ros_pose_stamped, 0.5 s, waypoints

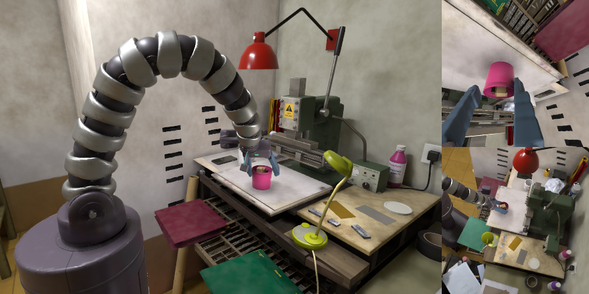R 564 243 189, 27 53 -80, -92 39 -5, 88. Camera 219 -642 594, 23 93 -30, 97 -24 -1
pose: {position: {x: 0.5643, y: 0.2429, z: 0.1889}, orientation: {x: -0.529, y: 0.788, z: 0.154, w: 0.273}}
gripper: {position: 0.0880}

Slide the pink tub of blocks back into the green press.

pose: {position: {x: 0.5673, y: 0.2473, z: 0.1824}, orientation: {x: -0.529, y: 0.788, z: 0.153, w: 0.275}}
